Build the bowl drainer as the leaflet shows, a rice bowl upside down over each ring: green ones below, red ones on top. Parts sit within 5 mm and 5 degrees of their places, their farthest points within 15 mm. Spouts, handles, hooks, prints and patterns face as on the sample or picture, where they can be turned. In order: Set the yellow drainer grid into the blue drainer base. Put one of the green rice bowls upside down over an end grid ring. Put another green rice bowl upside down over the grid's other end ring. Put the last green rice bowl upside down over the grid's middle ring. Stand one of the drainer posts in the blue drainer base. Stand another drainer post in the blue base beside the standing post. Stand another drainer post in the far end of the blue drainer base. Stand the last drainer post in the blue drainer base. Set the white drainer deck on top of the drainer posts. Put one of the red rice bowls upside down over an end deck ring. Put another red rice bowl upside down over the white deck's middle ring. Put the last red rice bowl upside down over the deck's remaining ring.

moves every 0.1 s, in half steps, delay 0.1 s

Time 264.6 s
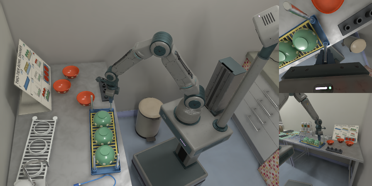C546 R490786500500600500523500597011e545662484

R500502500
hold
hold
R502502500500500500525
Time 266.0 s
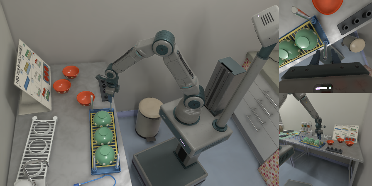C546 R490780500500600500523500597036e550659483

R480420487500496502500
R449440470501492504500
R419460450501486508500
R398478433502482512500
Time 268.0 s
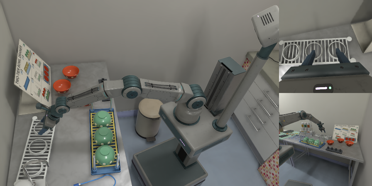C546 R397786441441580494489499599070e515712457

R481518497
hold
hold
hold
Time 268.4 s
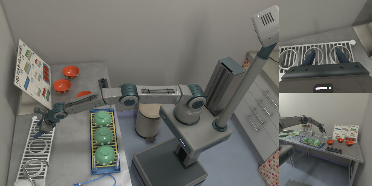C546 R392791439437577495492500600070e513722456

R500500502
hold
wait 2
R500512500
R500524500
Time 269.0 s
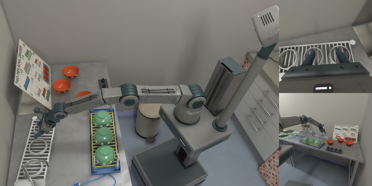C546 R392791440436577495492500600070e513722456

R500540502
R502548502
R502546502
R500536500
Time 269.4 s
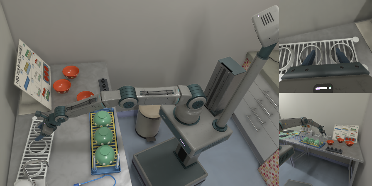C546 R392799440437577495492500600070e512727456

R500528500
R500524500
R500512500
hold
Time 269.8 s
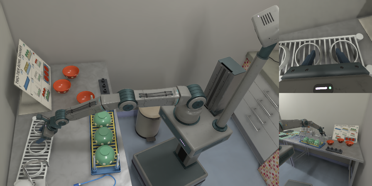C546 R392805440436577495492500600070e512732456

hold
R500500500500500500460
R500500500500500500460
R500500500500500500460
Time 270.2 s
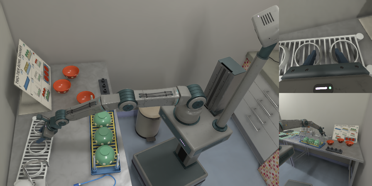C546 R392805440436577495492500600049e512732456

R500500500500500500490
R500500500500500500490
R500500500500500500490
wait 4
R500486500
R502470500
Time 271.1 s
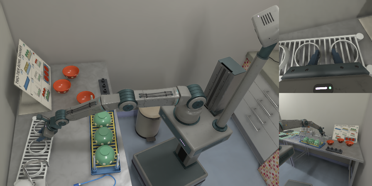C546 R392805440436577495492500600043e512732456

R506444501498498502500
R515428506496496503500
R535414517496492501500
R556410523498488498500
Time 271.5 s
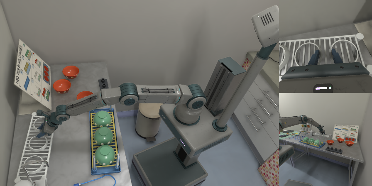C546 R394794441436577494489499599043e513721456

R571404527498484500500
R578406530498484500500
R580408532498484498500
R580410534498486498500
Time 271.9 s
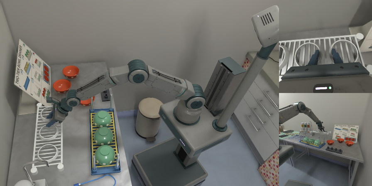C546 R407777446437577487479499598043e521692466

R578414534498488500500
R576422534498492500500
R576432532498494498500
R578444532
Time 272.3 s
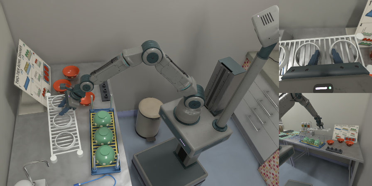C546 R424760453439577481469499595043e535672479

R588460530498502500500
R599476525498506500500
R608492517498510498500
R612504515498512498500
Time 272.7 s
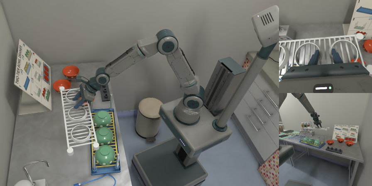C546 R446751460438577482471499596043e551658484

R615516510498512498500
R613520508498512498500
R594520507498512498500
R571516503498508500500
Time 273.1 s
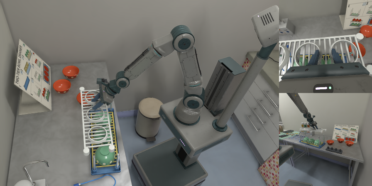C546 R470755463437577488480499598043e567649481

R545510501498506500500
R524504500
R510500498
hold
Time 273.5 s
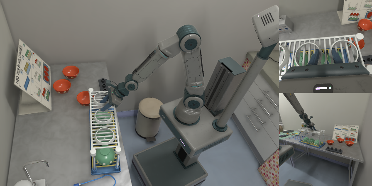C546 R478757463436577490484499599043e573646478

R500498498496500499500
hold
hold
R502496498
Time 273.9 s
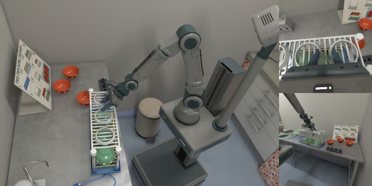C546 R479757463437577490483500599043e573647479

R502496498
hold
R500500498
R502510498
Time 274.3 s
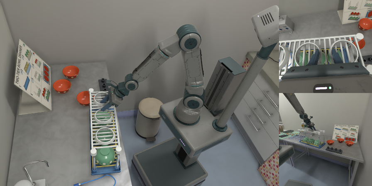C546 R479757463437577490483500599043e573646479

R503520495
R503524495
R501524496498500500500
R502522498
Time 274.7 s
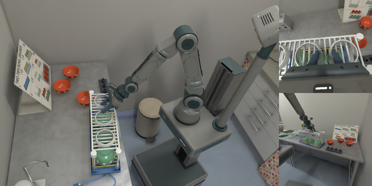C546 R479762463437577490484500599043e570648479

R502522498
R502522498
R500520500
R500514500
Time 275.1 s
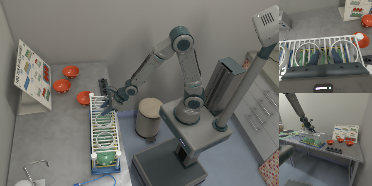C546 R479767463437577490484499599043e566649479

hold
R502500498
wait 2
R500502498500500500527
hold
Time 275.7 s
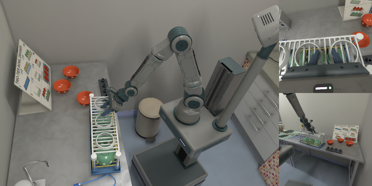C546 R479768463437577490484499599043e564650479

hold
hold
hold
hold
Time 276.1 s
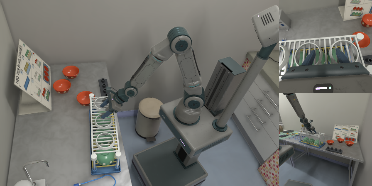C546 R479768462437577490484499599070e564650479

R500486500
R500468502
R497448507502498502500
R492440515507496503540
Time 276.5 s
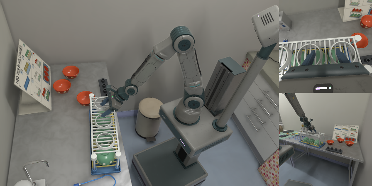C546 R479764463437577490484499599070e567649479

R479444544518490509500
R465456572532482513500
R455468596545476515500
R450478605551472516500
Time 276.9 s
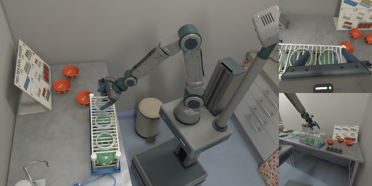C546 R475753472433574495477485596110e574646479

R451486609557470515500
R451494613558470511500
R452502607560470509500
R454508605560472507500
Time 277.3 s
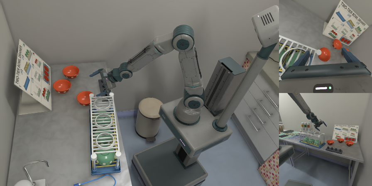C546 R463750498424565510459442570110e568648480

R456514602561472502500
R458520602561472500500
R457526600562470498500
R457532600562470498500
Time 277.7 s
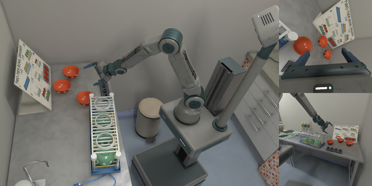C546 R453754520420557520449418527110e556655482

R457536596562470496500
R458540594562472494500
R460546591564472492500
R459550588564470492500
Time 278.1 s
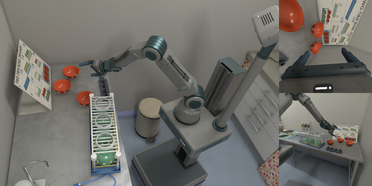C546 R444762541417549527445420476110e539668483

R459556584564470492500
R460560579562470492500
R461566571561470490500
R460572567559470491500
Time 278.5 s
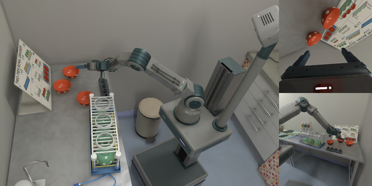C546 R435774559414542528451446431110e523689486

R461580561558468493500
R464584552556466493500
R470576541548470494500
R476560528536478498500
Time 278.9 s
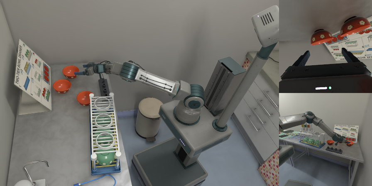C546 R427791571410537523469485406110e514716492

R487540518522486500500
R493522509512492500500
R499508504
hold
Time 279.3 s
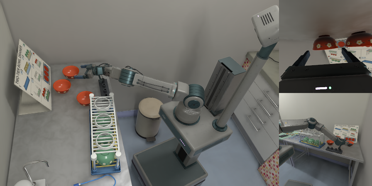C546 R424798575408534520479500402110e513730497

hold
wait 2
R492506501
R485516505
R475526508
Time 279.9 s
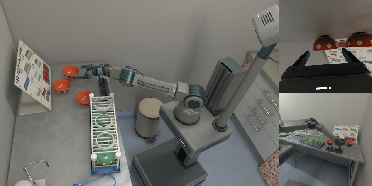C546 R424799575408534520478500402110e513731498

R469532509
R467530507
R469524507
R469516507
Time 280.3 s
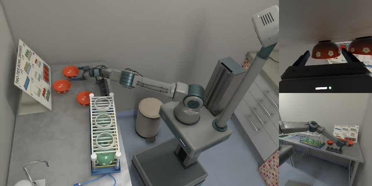C546 R417805576408534520478500402110e514740502

R469512507
R473508506
R478504503
R488498502
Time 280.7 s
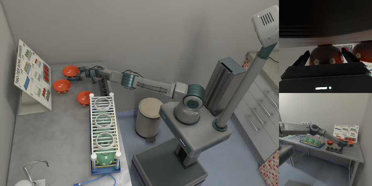C546 R411808578408534520478500402110e516747508

hold
R500500500
R500500500500500500460
R500500500500500500460
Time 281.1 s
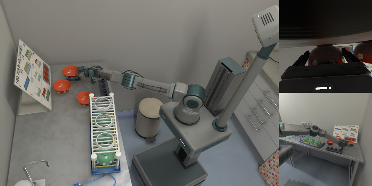C546 R409808578408534520478500402110e517748509

R500498500500500500490
R500500500500500500490
R500500500500500500490
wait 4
R500486500
R500470500
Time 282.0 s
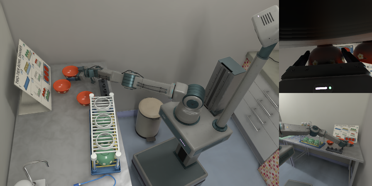C546 R409808578408534520478500402108e517748509

R502446498
R503432495496502501500
R508426489488506502500
R517428479478512503500e489412469
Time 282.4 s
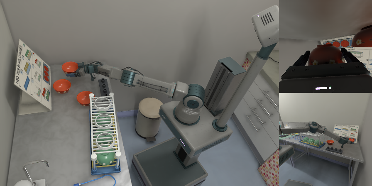C546 R410796578408534520477497403108e515740506

R527428465463520508500
R537428452447526512500
R543432440440528516500
R545438438438530516500
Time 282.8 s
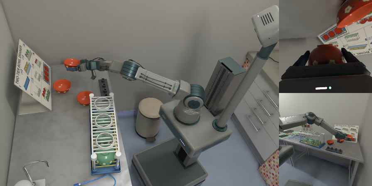C546 R416781569409534524464466413108e514718497

R544442436438530518500
R544444432438530520500
R544448432436530520500
R544450430436530520500
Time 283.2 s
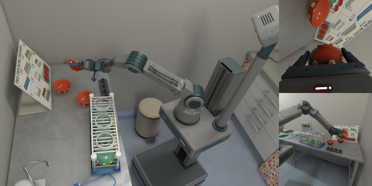C546 R426769555410534528456427447108e520694488

R543454428437530522500
R543456426437532524500
R543460426437530526500
R543462424438530528500
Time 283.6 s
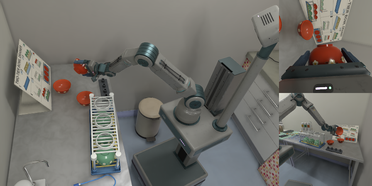C546 R435759539411532533465407497108e531677482

R542466422438530528500
R544468420438528530500
R544470420438526532500
R546474420440526532500e546462487
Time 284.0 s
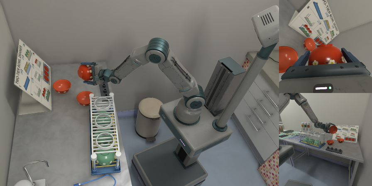C546 R445752522412529537490411545108e541665476

R548478417440526532500e542466485
R550482419441526534500
R550488419441522536500
R552494421445520535500
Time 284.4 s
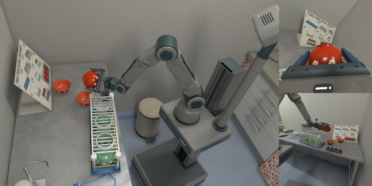C546 R456747504413525542521442578108e551658472

R553500425447520535500
R553506425451518536500
R544508436458514531500
R537510452469510523500
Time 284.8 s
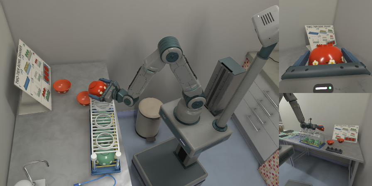C546 R467748488413519545543483589108e553656467

R524508472480506515500
R512504484489502510500
hold
hold
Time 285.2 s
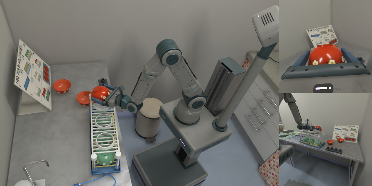C546 R472749482413516547547499588108e552658464

R500500500500500500500
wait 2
R500514498500500500508
R501528496
R499534496
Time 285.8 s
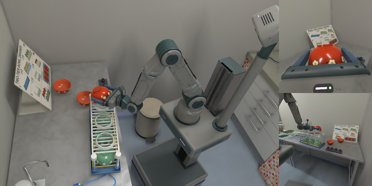C546 R472750482413516547547500588108e551658463

R502532498
R506528497
R511524494
R515524492
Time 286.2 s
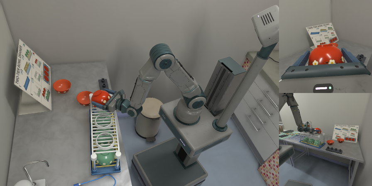C546 R472757481413516546547500588108e545663461

R515528494
R509524494e482516499
R508518497
hold
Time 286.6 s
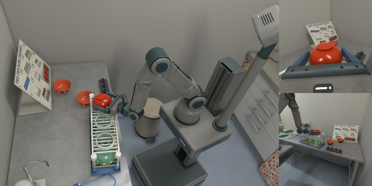C546 R475762479413515547547500588108e541667460

hold
hold
R500500500
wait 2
R500500500500500500510
hold
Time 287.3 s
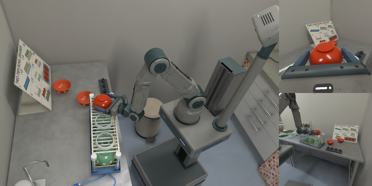C546 R475763479413516547547500588108e540668460

hold
R500500500
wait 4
R500486500
R500470500
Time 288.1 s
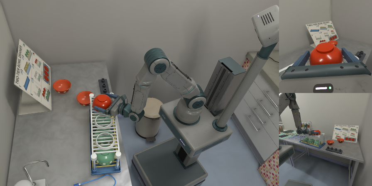C546 R475763479413516547547500588110e540668460

R500450502498500500500
R499438506494502501500
R494438515486506504500
R490448526475508508500
